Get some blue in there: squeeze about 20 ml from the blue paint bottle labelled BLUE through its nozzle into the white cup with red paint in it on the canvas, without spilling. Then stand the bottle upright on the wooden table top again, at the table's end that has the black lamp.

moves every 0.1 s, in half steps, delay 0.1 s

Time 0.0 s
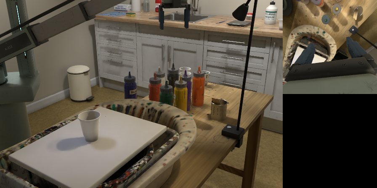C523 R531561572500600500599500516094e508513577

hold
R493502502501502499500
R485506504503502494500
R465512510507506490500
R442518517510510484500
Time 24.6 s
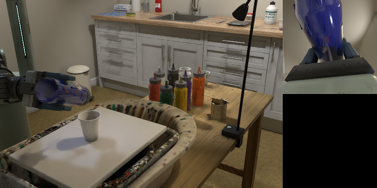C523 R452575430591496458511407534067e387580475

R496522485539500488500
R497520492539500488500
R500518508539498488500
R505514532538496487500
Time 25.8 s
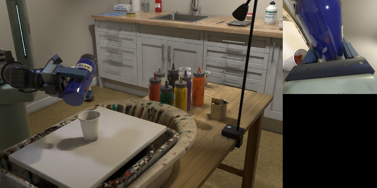C523 R459580470597505477495408462067e389581504

R523500620531484497500
R522504618531484497500
R520506617528486500500
R520508617528486500500
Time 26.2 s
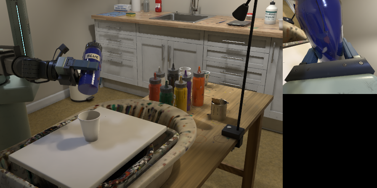C523 R464581495599507489499418442067e391581520

R520512620530484501500
R520516617528484502500
R520518620528484502500
R520520617525486502500
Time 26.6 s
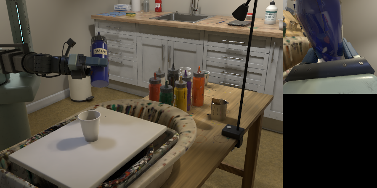C523 R469585523600509503508434425067e393583536

R520522617527486504500
R520526617527484504500
R519528616524484504500
R519532616523484505500
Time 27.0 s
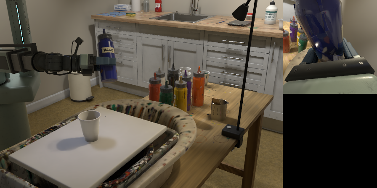C523 R473590547598510515518449416066e397588552

R517532611523486505500
R519536613524486507500
R519538613523486508500
R517540611521486507500
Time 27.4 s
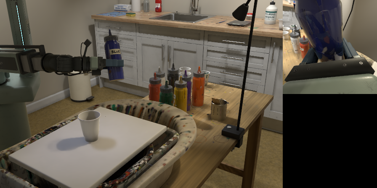C523 R477597567596511525527463411066e400593566

R519546610521486507500
R519548604520486508500
R519554602521486510500
R517560597519488510500
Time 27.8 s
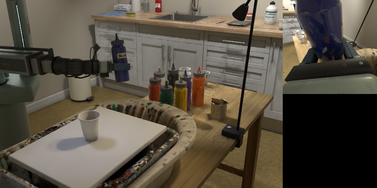C523 R481609593592511537539481410066e405602580

R518570593519488510500
R520576583517490508500
R521588570516490510500
R518596556514492508500
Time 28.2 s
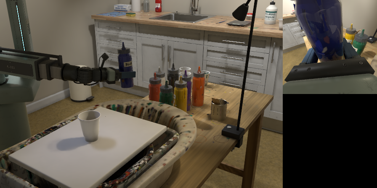C523 R485623608589512544545493411066e410615591

R518606536510496507500
R514610520507498504500
R509604508
R503594503500500503500
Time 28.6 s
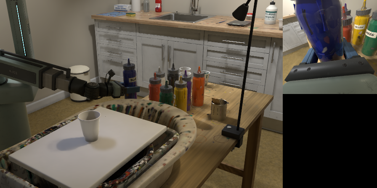C523 R488646613588511547547500412066e414634594

R500572500
R500552500
R500534500
R500522500
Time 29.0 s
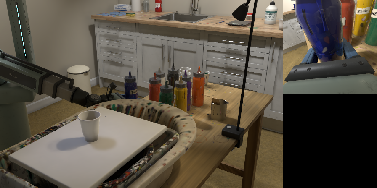C523 R488658613588512546547500412066e415644594

R499510499
hold
hold
R500502500500500500528
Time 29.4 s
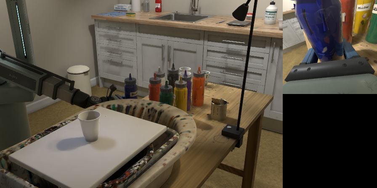C523 R488659613588512546547500412066e415645594

hold
hold
hold
hold
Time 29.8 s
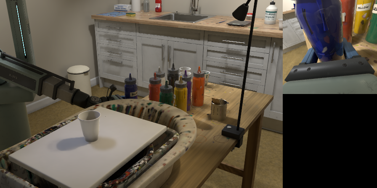C523 R488660613588512546547500412077e415645594

hold
hold
hold
R494500497
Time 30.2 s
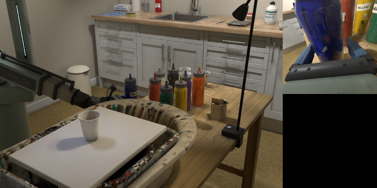C523 R488660613588512546547500412094e415645594

R487500493
R471498483
R453496474
R433490466
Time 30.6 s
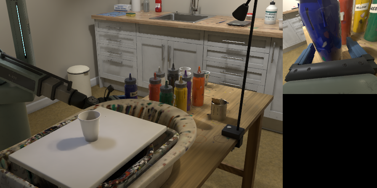C523 R483659610588512546547500412094e410644591

R419482457
R422470460
R436462466
R454464475
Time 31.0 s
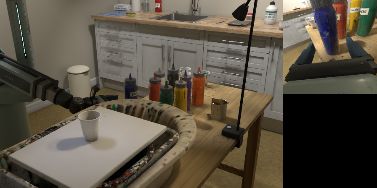C523 R467654602588512546547500412094e395639585

R471472483
R486484492
hold
R499500499
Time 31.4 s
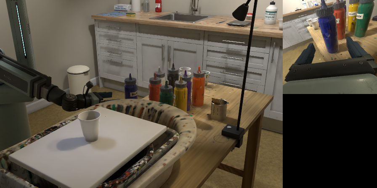C523 R463650600588512546547500412094e391636584

R500500500
hold
hold
hold
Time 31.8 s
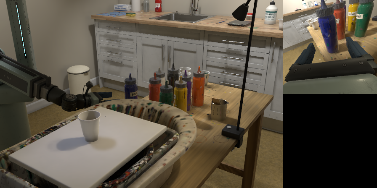C523 R463650600588512546547500412094e391636584

hold
hold
hold
hold
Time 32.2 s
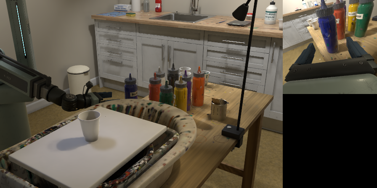C523 R463650600588512546547500412094e391636584

hold
hold
hold
hold
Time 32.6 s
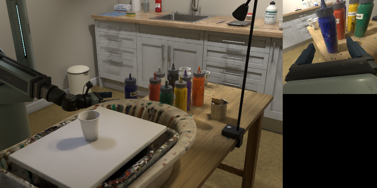C523 R463650600588512546547500412094e391636584

hold
hold
hold
hold
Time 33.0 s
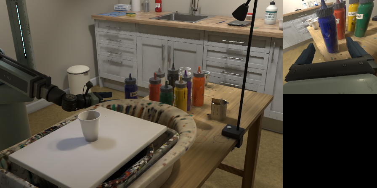C523 R463650600588512546547500412094e391636584

done
